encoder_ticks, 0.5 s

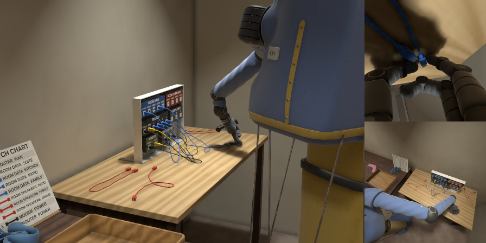R joints 106 136 -137 59 -57 -33 140, -419 -1036 845, -62 -17 -77, -33 -83 45, 0, tips 0 -26 168, 15 12 178, -15 -25 119. Torso joints 917. Base. Camera 1081 1087 1573, -45 -86 -23, -88 47 0
3256,3594,490,2715,1402,1676,3638,0,0,-26,168,15,12,178,-15,-25,119,917,0,0,2048

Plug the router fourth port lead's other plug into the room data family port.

3256,3594,488,2714,1403,1675,3638,0,0,-26,163,15,-8,167,-15,-25,119,917,0,0,2048
